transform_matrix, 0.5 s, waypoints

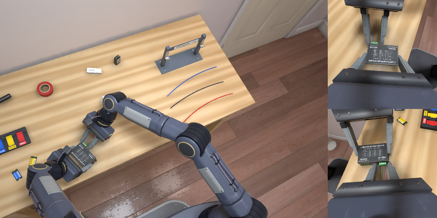R 564 177 806, -22 60 -77, 94 34 0, 31. L 521 222 807, 22 -61 -76, -94 -34 0, 86. Camera 227 237 1956, 27 -32 -91, -45 -88 17
right matrix: -0.260 0.940 -0.220 0.564 0.723 0.341 0.601 0.177 0.640 -0.003 -0.768 0.806; gripper: 0.031
left matrix: 0.255 -0.941 0.225 0.521 -0.714 -0.340 -0.613 0.222 0.653 -0.004 -0.758 0.807; gripper: 0.086

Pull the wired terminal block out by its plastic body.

right matrix: -0.260 0.940 -0.221 0.566 0.723 0.341 0.601 0.176 0.640 -0.003 -0.768 0.806; gripper: 0.000
left matrix: 0.257 -0.941 0.223 0.521 -0.720 -0.340 -0.605 0.222 0.645 -0.005 -0.764 0.796; gripper: 0.076
